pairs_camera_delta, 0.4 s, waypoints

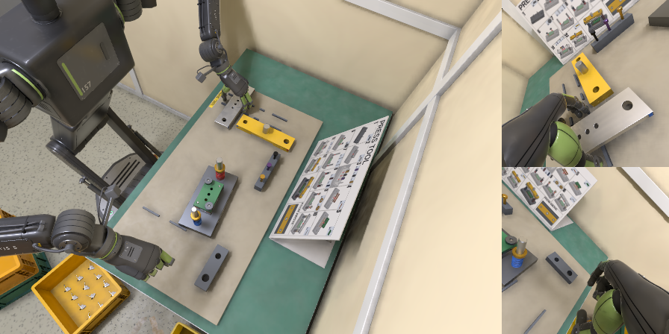R -242 226 757, -7 47 88, 96 26 -6, 26, tips 16 19 107, 17 75 108, 6 44 74, -10 40 66, -21 39 59. L -60 -243 1185, -7 46 88, -88 -44 16, 74, tips 15 -2 124, 24 -91 126, 7 -91 125, -10 -40 66, -21 -40 59. Base. Camera 972, 7 -46 -88

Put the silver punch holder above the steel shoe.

R: position x=+0 y=+0 z=+0 thumb thumb_x=+0 thumb_y=+0 thumb_z=+0 index index_x=+0 index_y=+0 index_z=+0 middle middle_x=+0 middle_y=+0 middle_z=+0 ring ring_x=+0 ring_y=+0 ring_z=-1 little little_x=+0 little_y=+0 little_z=-1 | L: position x=-1 y=+2 z=+3 grip=-7 thumb thumb_x=+0 thumb_y=-5 thumb_z=+0 index index_x=+0 index_y=+4 index_z=+0 middle middle_x=+0 middle_y=+5 middle_z=+0 ring ring_x=+0 ring_y=+0 ring_z=-1 little little_x=+0 little_y=+0 little_z=+0
